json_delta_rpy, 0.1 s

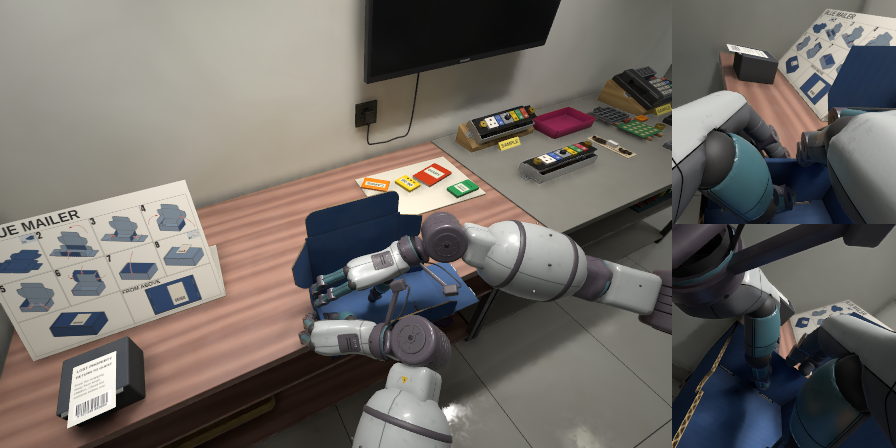R 655 71 62, 26 33 -91, 13 92 37, 117, tips 21 -8 153, 29 130 153, 6 128 154. L 647 146 39, 75 2 -66, -5 -99 -9, 5, tips 18 -44 153, 30 -70 154, 5 -70 154. Base. Camera 276 251 697, 67 -28 -69, -42 -91 -4

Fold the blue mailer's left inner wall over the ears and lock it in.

{"right": {"position": {"x": -0.1, "y": -0.4, "z": -3.3}, "grip": 0.86, "middle": {"middle_x": -0.1, "middle_y": -1.3, "middle_z": -0.3}}, "left": {"grip": 0.00}}
